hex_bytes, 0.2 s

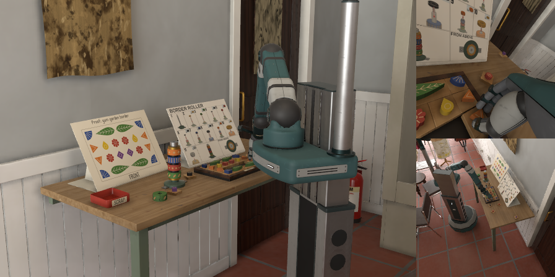R 202 628 2343, -21 98 6, 22 -1 97, 18, tips 15 30 124, 24 60 125, 6 65 125. Base. Camera 674, 0 23 97, 100 0 0

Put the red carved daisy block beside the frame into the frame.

825802755800800800D2D8008008008008208078007E27FE800800800
